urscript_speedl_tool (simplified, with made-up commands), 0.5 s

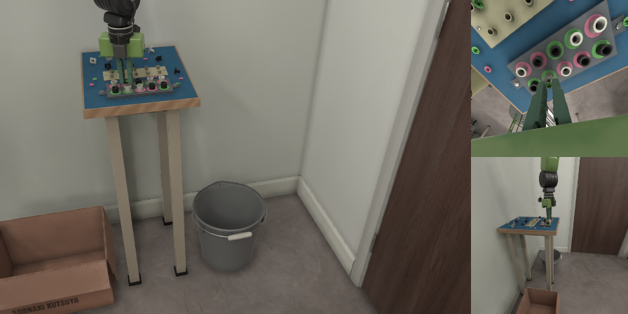R -282 567 1131, 0 100 0, 100 0 1, 12. Camera 1401, 2 58 81, 100 -4 0

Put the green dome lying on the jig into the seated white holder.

speedl(in_tool([0.000, 0.000, 0.010, 0.00, 0.00, 0.00]), a=5)
rq_move(231)
